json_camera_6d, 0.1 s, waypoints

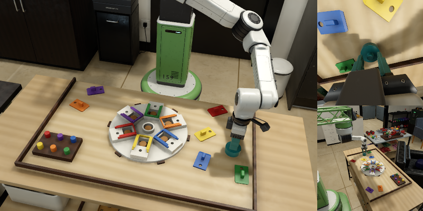R 296 144 1220, -2 74 67, 31 -64 71, 40. Base. Camera 986, 3 -74 -67
{"arm": {"position": [0.296, 0.144, 1.220], "rotation": [-0.952, -0.222, 0.212, 0.306, -0.637, 0.708], "gripper": 0.040}, "base": [0.000, 0.000, 0.000]}

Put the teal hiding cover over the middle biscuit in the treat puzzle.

{"arm": {"position": [0.295, 0.151, 1.227], "rotation": [-0.956, -0.216, 0.199, 0.292, -0.640, 0.711], "gripper": 0.000}, "base": [0.000, 0.000, 0.000]}
